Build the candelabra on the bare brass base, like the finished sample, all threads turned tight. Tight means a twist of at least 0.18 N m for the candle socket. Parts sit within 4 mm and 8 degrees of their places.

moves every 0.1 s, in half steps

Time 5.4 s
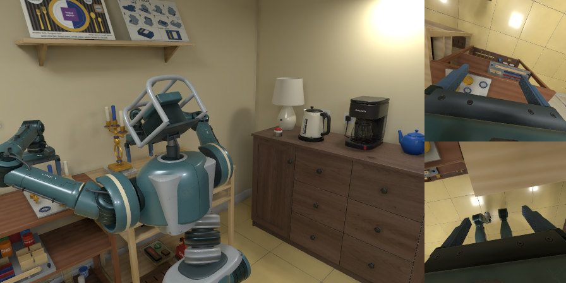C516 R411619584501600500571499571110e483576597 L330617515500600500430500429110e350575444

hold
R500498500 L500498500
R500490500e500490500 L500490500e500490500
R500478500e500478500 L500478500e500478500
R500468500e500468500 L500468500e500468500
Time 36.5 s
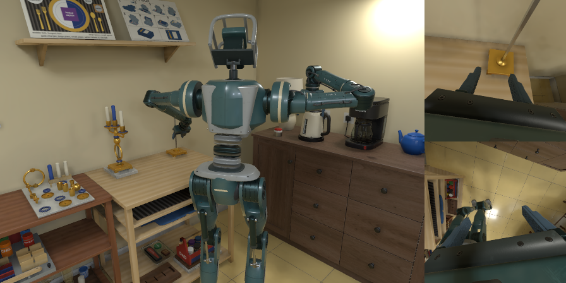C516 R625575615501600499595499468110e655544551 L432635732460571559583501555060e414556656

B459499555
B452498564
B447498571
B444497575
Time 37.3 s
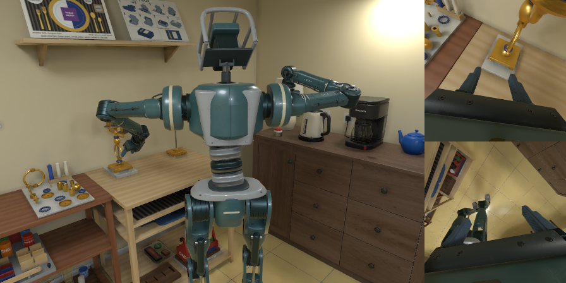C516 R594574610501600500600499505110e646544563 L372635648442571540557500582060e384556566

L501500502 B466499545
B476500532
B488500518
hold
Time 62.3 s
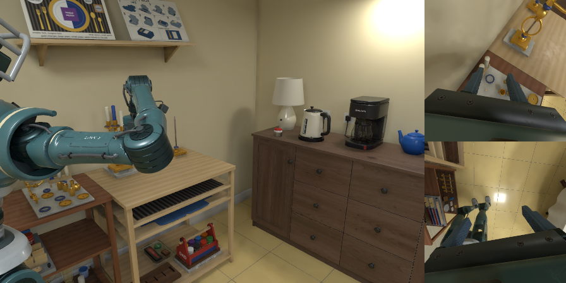C516 R449574461501600499588499452110e468544393 L272614623535571561588496453050e247594517

L447528485e490514472
L454522486502498504500e491510478
L463516490502498504500e493508483
L476510492
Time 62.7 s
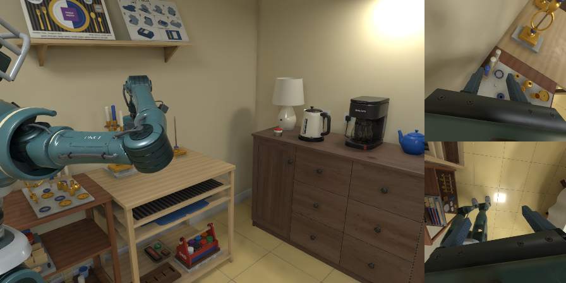C516 R449575461501600499588499452110e468545393 L262619620533571563589499454050e245596512

L487506496501498502500
hold
hold
hold
hold
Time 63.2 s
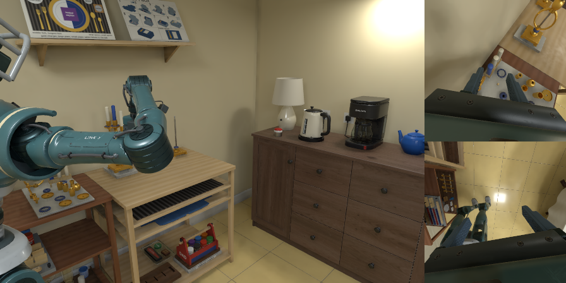C516 R449575461501600499588499452110e468545393 L261620620532571563589500455050e244597511

L492512502500500500488
L481526503
L467544506500498500500
L460556510
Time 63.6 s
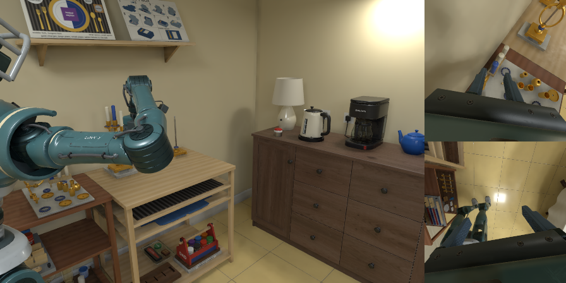C516 R449575461501600499588499452110e468545393 L256627620531571564590500456038e245597511

L463564508498498501500
L471564506
L481552503500498500500
L492536502
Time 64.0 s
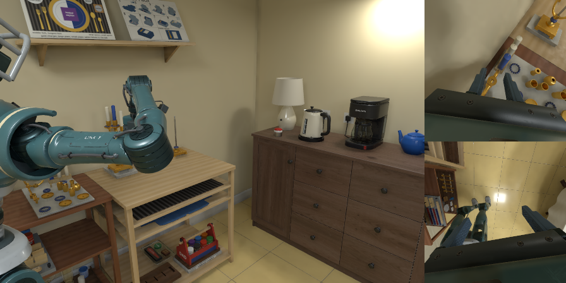C516 R449575461501600499588499452110e468545393 L250639622531571564590500457038e247598513

L498518501
L500506500
hold
hold
L500518500
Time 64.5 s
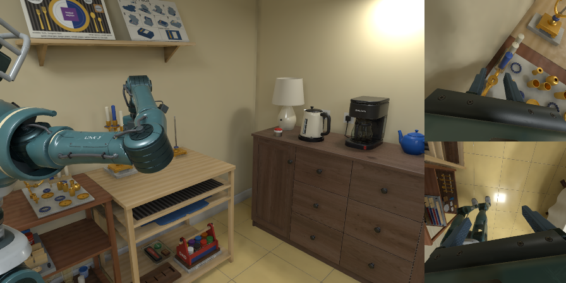C516 R449575461501600499588499452110e468545393 L250640622531571564590500457038e248599513

L498536501501500502500
L498540501e518512504
L500532500e516510505
L502520499
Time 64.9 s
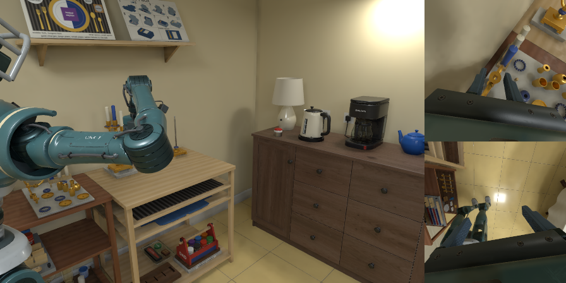C516 R449574461501600499588499452110e468544393 L250648622530571564590501457038e251601514

L500506500
hold
hold
L500500500500500500473
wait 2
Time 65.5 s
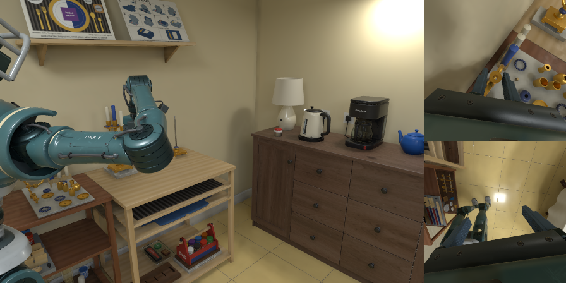C516 R449575461501600499588499452110e468544393 L250648622530571564590501457031e251601514

hold
hold
hold
L500490500
L500474500
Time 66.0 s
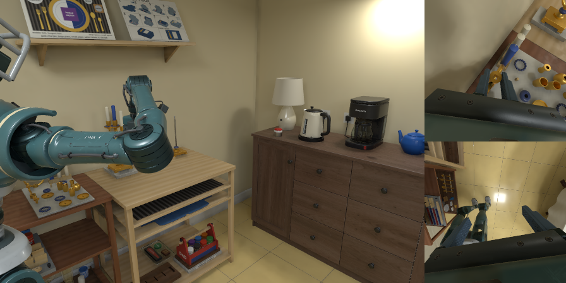C516 R449575461501600499588499452110e468544393 L250648622530571564590501457024e251601514

L500456500
L500444500
L499432498
L498414501e478480498
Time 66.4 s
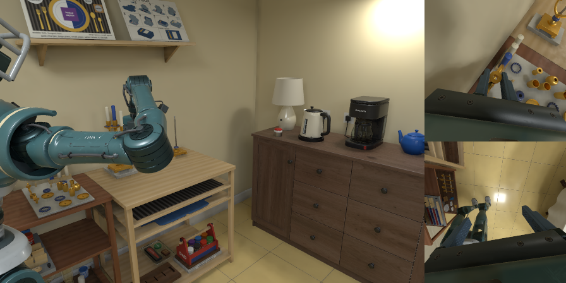C516 R449574461501600499588499452110e468544393 L250639622530571564590501457024e247598512

L502402499e478478500
L507394496e476474501
L519398488500502500500e476474497
L532402479500506500500e479478495
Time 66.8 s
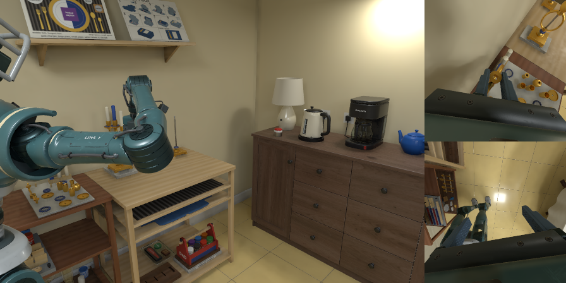C516 R449574461501600499588499452110e468544393 L252616621530571564590501456024e242593512

L550416467500508500500
L564428458502510499500
L574440452502512499500
L580446449500512500500
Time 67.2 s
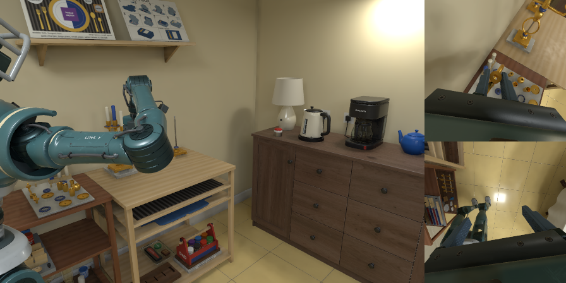C516 R449575461501600499588499452110e468545393 L263602614533571562587501451024e239591510

L581448448500512500500
L580448447499512498500
L579448448499512498500e503498505
L579448448500514500500
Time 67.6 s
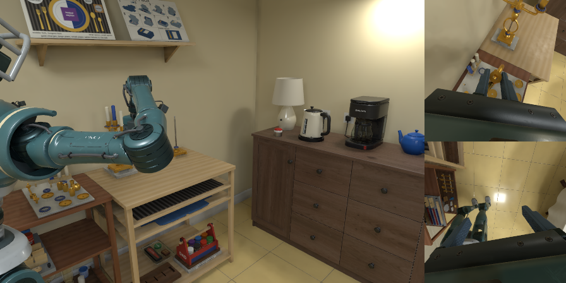C516 R449574461501600499588499452110e468544393 L282590601539572558583501444024e238590509

L581448448502514499500
L581448448502512499500
L578450450499512498500
L573452453500512500500
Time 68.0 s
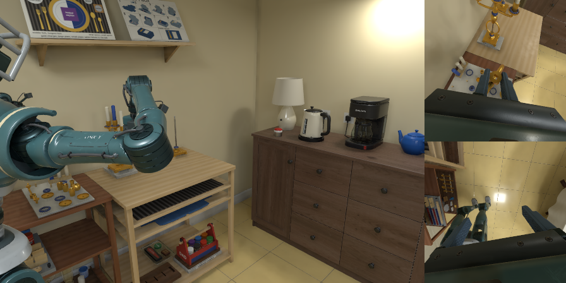C516 R449575461501600499588499452110e468544393 L298579590544571555577501436024e238586513

L560460460500510500500
L545470470502508499500
L527482482
L511492494
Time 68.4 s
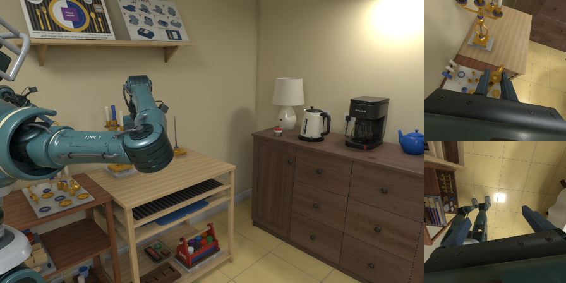C516 R449575461501600499588499452110e468544393 L308573584547571552574502432024e238581517

L502496499
hold
hold
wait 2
B503499500
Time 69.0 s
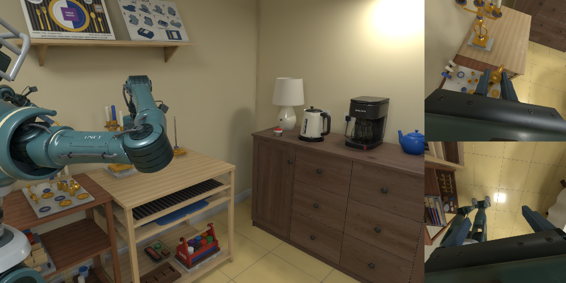C516 R449575461501600499588499452110e468544393 L309572584547571552573501432024e238581518

B506496501
B511493502
B516491503
B520488503
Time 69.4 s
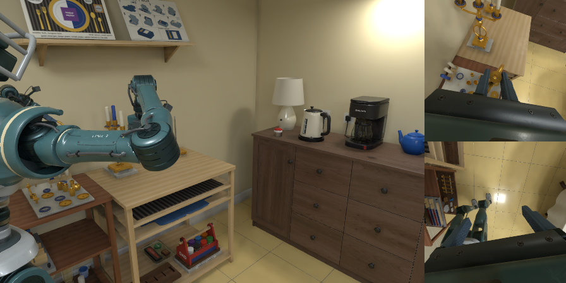C516 R452574463501600499588499452110e472544396 L311572585547571553574501432024e241581520

B524486504
B529483505
B533481506
B537479507
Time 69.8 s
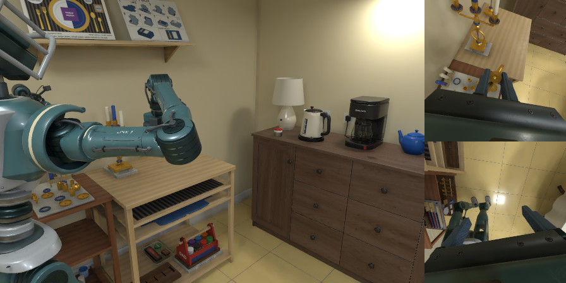C516 R462574471501600499589499454110e484544405 L320572592546571553575501433024e252581525

B540477507
B544474507
B547472508
B550471509
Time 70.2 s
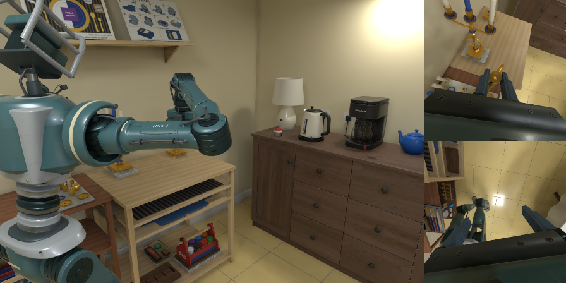C516 R481574487501600499590499456110e503544420 L336572604545571554576501435024e268581535

B553469509
B556468510
B558466510
B560465511
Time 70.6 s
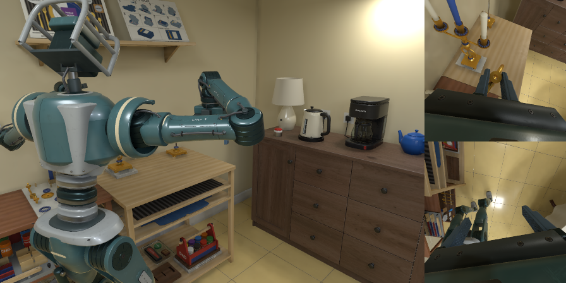C516 R502574505501600499591499458110e526544439 L354572618543571556578501437024e288581547

B562464511
B564464511
B565463511
B566462511
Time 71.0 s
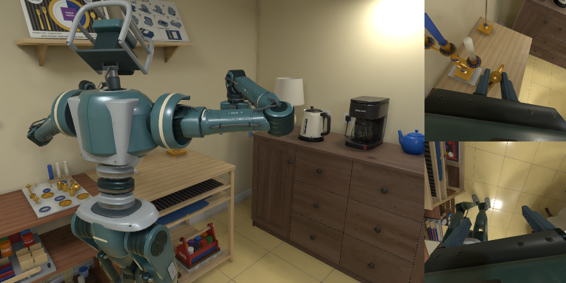C516 R523574524501600499592499461110e552544462 L372572633542571557580501440024e311581562

B566461511
B566461511
B566462512
B565463512
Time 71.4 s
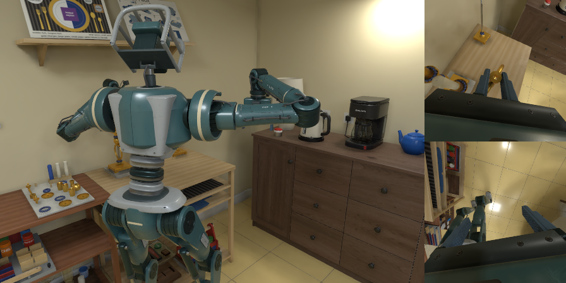C516 R548575548501600499593499464110e579544486 L393572651540571558582501442024e334581578

B565463511
B564463511
B562464511
B560465511
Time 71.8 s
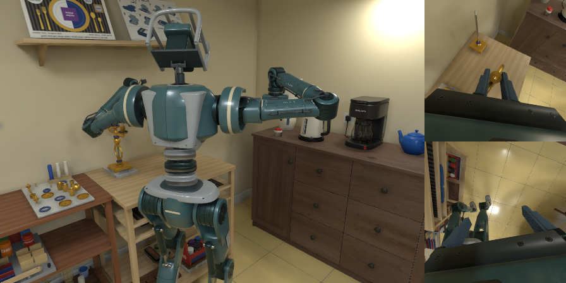C516 R574575575501600499595499468110e604544511 L415572672537571560584501446024e356581595

B558466510
B556467509
B554469509
B551471509
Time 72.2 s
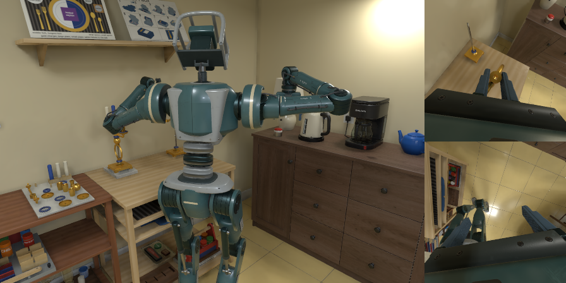C516 R593575596501600499595499470110e625544533 L432572689536571561585501448024e375581610

B548472509
B544474508
B541476507
B537479506
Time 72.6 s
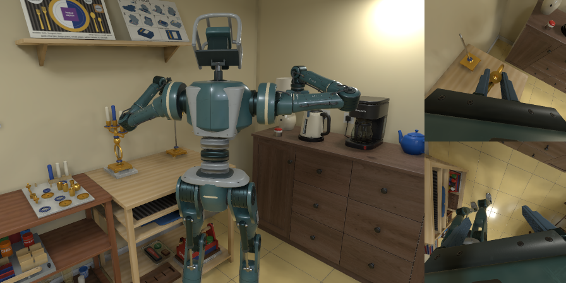C516 R608575614501600499596499473110e642544552 L445572703534571561587501450024e390581622

B533481506
B529483505
B525485504
B521488503
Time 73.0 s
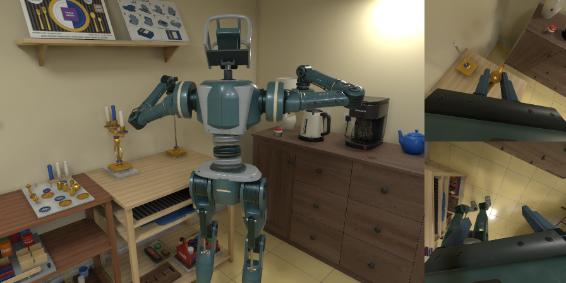C516 R618575626501600499597499474110e652544564 L453572712533571562587501451024e400581631

B516491503
B511493502
B507496501
hold
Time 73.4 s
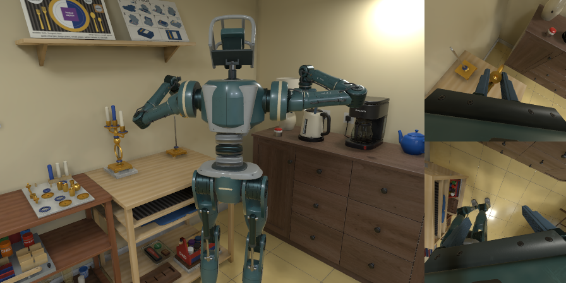C516 R622575631501600499597499475110e657544570 L457572716533571562588501452024e404581635

hold
hold
hold
hold
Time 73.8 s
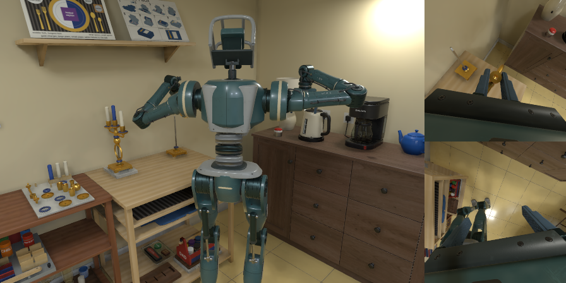C516 R622574631501600500597499475110e657544570 L456572716533571562588501452024e404581635

hold
hold
L498498501
L487498514
L472498533
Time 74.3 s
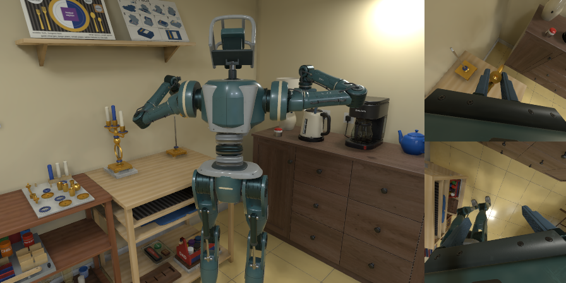C516 R622575631501600500597499475110e657544570 L456572717533571562588501452024e404580635

L453500556
L438500571
L429498580
L426498584500500500500e515482542
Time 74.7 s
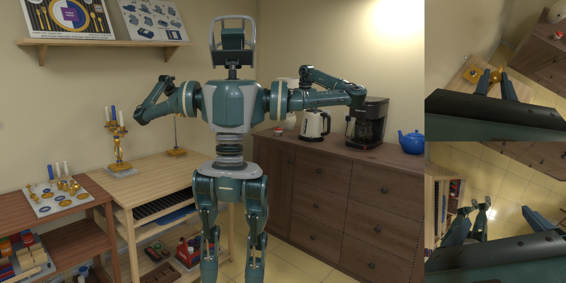C516 R622575631501600500597499475110e657544570 L444572731533571562588501452024e404576639

L425498586
L430498586
L444500583502500499500
L463504580
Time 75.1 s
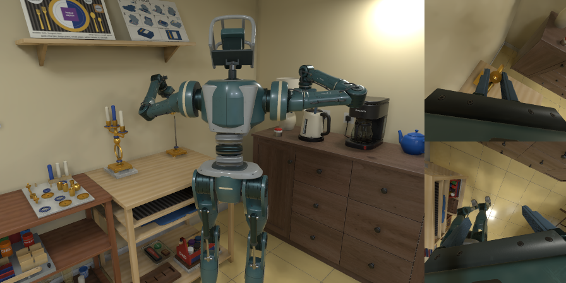C516 R622574631501600500597499475110e657544570 L429573749534571562587500451024e410572651

L493508573
L517512563
L522518543
L517522523500500500500
